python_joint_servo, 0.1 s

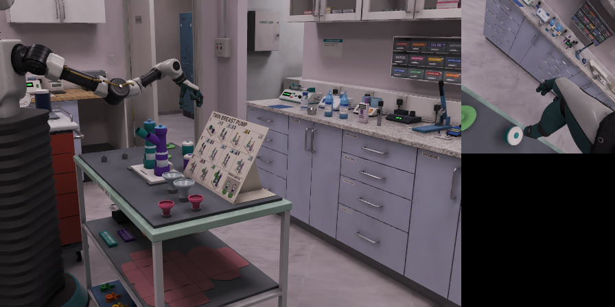R joints 43 47 59 21 -74 22, 507 -682 252, 1 -1 -100, 70 -72 1, 82, tips 15 -2 124, 24 95 126, 6 95 125, -10 40 66, -22 39 60. Torso joints 427. Base. Camera -1726 -1250 613, 95 16 -26, 16 -99 0
arm.servo_j([0.757, 0.826, 1.033, 0.359, -1.296, 0.381])
arm.gripper.move(0.082)
arm.move_thumb(0.015, -0.002, 0.124)
arm.move_index(0.024, 0.095, 0.126)
arm.move_middle(0.006, 0.095, 0.125)
arm.move_ring(-0.010, 0.040, 0.066)
arm.move_little(-0.022, 0.039, 0.060)
torso.move(0.427)
base.move(0.000, 0.000, 0.000)

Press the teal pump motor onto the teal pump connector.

arm.servo_j([0.626, 0.846, 1.074, 0.390, -1.231, 0.461])
arm.move_ring(-0.010, 0.041, 0.065)
arm.move_little(-0.021, 0.040, 0.060)
